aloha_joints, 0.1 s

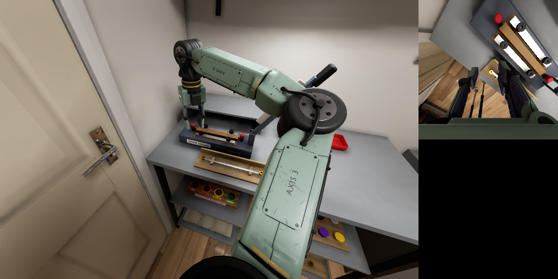R joints 27 115 -82 86 -65 99 28, 720 186 168, -1 0 -100, 58 -82 -1, 41. Torso joints 618. Base. Head 13 40. Camera 239 18 508, 75 17 -64, 22 -98 0
[0.465, 2.004, -1.431, 1.496, -1.135, 1.730, 0.481, 0.34, 0.618, 0.000, 0.000, 0.000, 0.218, 0.697]

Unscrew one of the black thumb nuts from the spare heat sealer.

[0.458, 1.999, -1.451, 1.473, -1.152, 1.713, 0.918, 0.26, 0.617, 0.000, 0.000, 0.000, 0.218, 0.697]
